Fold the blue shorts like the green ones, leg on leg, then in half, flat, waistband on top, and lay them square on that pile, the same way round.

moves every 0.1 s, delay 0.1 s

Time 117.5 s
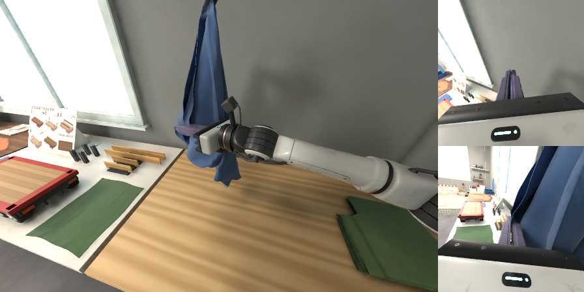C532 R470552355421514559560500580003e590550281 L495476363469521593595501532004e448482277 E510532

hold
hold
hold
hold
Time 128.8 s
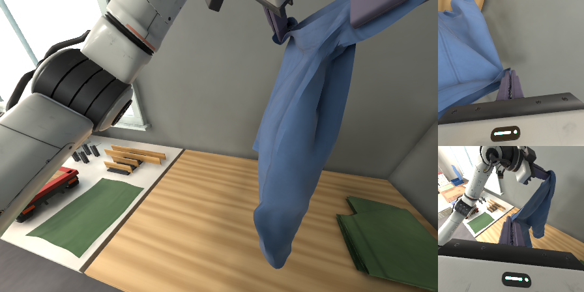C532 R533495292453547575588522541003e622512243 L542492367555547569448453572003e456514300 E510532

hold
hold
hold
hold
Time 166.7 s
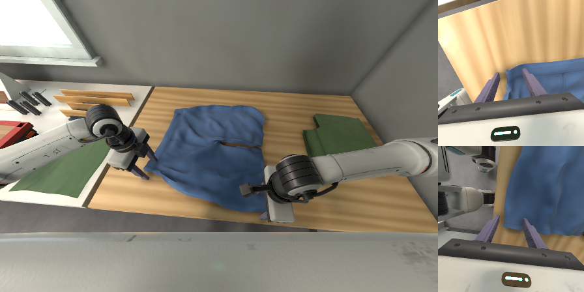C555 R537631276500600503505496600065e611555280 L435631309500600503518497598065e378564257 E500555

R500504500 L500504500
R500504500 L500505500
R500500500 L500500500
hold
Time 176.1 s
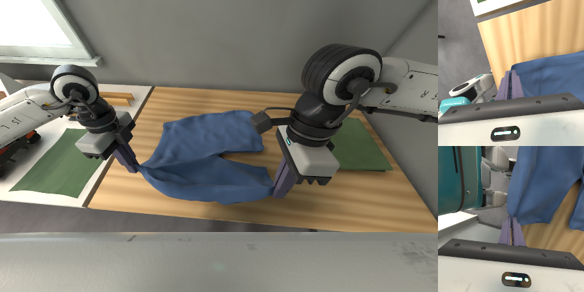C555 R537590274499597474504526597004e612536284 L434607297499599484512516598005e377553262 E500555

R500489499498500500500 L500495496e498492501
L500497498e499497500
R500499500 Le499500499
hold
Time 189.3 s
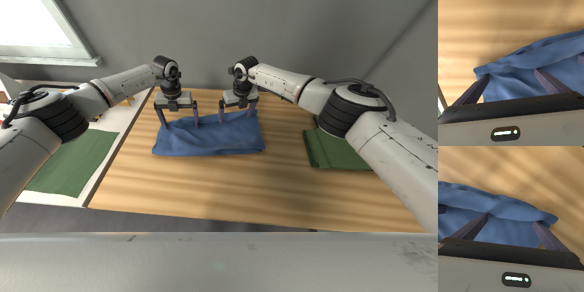C555 R519627374495598517596500529128e563549300 L458627362498600500600502506128e422551297 E500555

R498496513505501502500 L499497512504498500500
R498496513505501501500 L499497512504498500500
R497496513505500501500 L498497513503498500500
R498496512505500501500 L500497513503498501500
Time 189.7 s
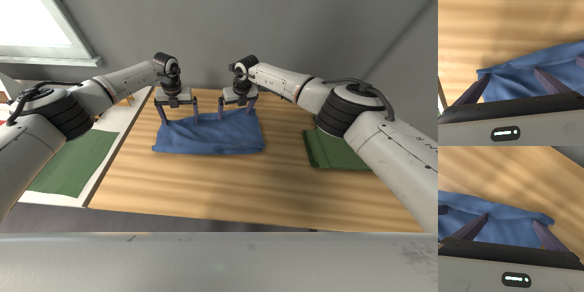C555 R518626380493597525596500527128e562549300 L457626367497600505600502510128e425550298 E500555

R498496513505501502500 L500496513504498501500
R498497513505501502500 L500497513506499500500
R497497513505501502500 L498498514506499500500
R497497512506500502500 L499498513505498500500
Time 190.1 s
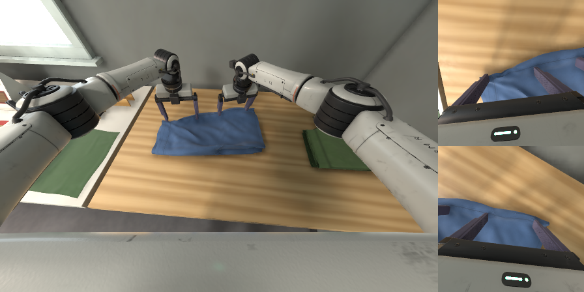C555 R517624385491594532597500526128e561549300 L457624373496599511599502512128e427549298 E500555

R498497512505500501500 L500497513505498501500
R499498511504501501500 L499498512505498501500
R497498509504501501500 L500499509504499500500
R499499506503500501500 L500499506503499500500
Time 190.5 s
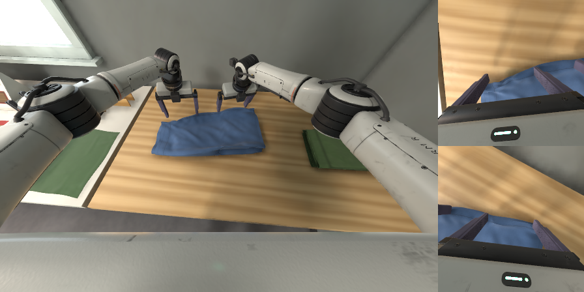C555 R516623391489592538597501526128e560549300 L457624378495598518599502515128e429548299 E500555

L500500503
L500500501501500500500
R500500501
hold
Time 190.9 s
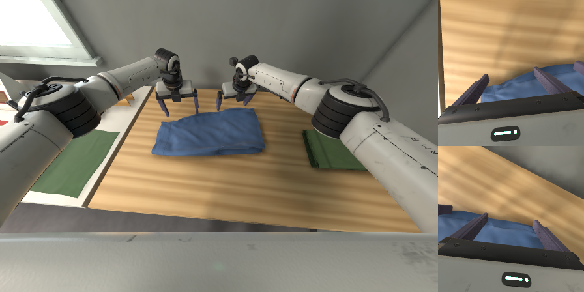C555 R516623392488591541597501526128e561549300 L457623380495598521599502516128e428549299 E500555

hold
R500495494500501500500 L501496500500500500497
R500489488499502500492 L502491501500501500492
R500483483499503499500 L503485501501501499500
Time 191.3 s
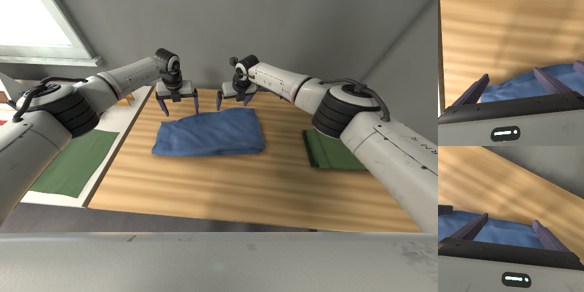C555 R516622391489591541597501525128e562549300 L457623380495598521599502516128e428548299 E500555

R499481478498503499486 L505483500501501499486
R499480474497504499500 L505482501501501499500
R499481472497504499495 L506483501501501499495
R499486471497504499500 L507488500501502499500
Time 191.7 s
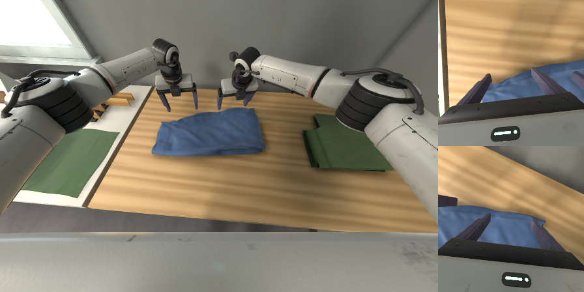C555 R516614382492592539598500520114e572544300 L459616381497597522599500514114e427545299 E500555

R499491469497504500496 L507492500501502499495
R497494467498503500500 L507494500501502499500
R494496465498503500495 L507496500501501500496
R491497462497504500500 L508497500501501500500
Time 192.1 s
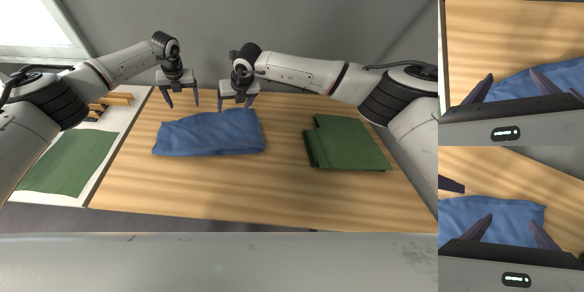C555 R515609369495593537599500514105e579541299 L462611381499597524599499512104e426543299 E500555

R489497461497503499496 L508497499500502500496
R487498463498503499500 L508497499500502500500
R486499465498503500496 L509498499501502500496
R486499468498503500500 L511499500501502500500
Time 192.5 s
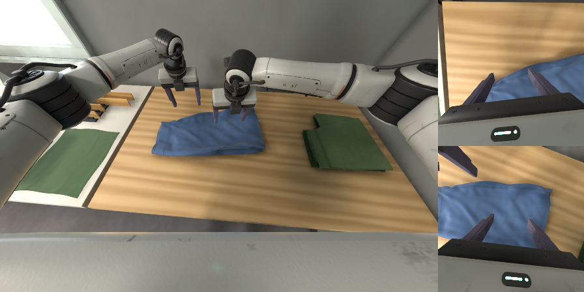C555 R511607352497593536600500509096e582539299 L465610380499597525600499509096e427543299 E500555

R485499472498504500500 L512499500500502501497
R485500477498503500500 L515500500500502501500
R485502482498502500496 L518501499500502500500
R484505485498502500500 L523504499500502500500
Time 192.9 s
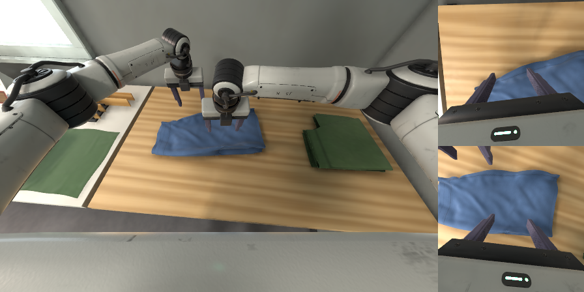C555 R504607340499594534600500504092e578540300 L471610380499597525600500506089e431543300 E500555

R484508488 L529507498500502500500
R484510491499501500500 L533508498501502501500
R484511493499501500500 L533508499501502501497
R486509495499501500500 L528507499500502500500
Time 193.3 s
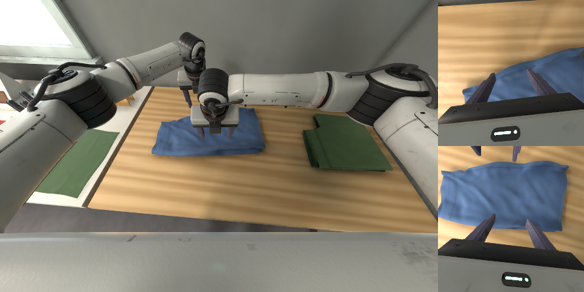C555 R497610334500595532600500502088e571542301 L483612380499597526600500503089e441544300 E500555

R490507498 L520506499
L511503499
R499501500
hold
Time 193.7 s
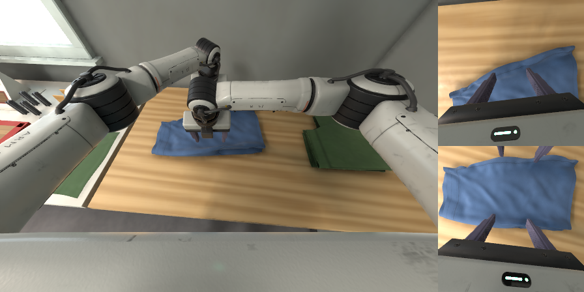C555 R493613333500595531600500501088e567543301 L492615379499597525600500501086e450544300 E500555

hold
hold
hold
R500503501 L500503500500501500500
R500507503500501500500 L501506500
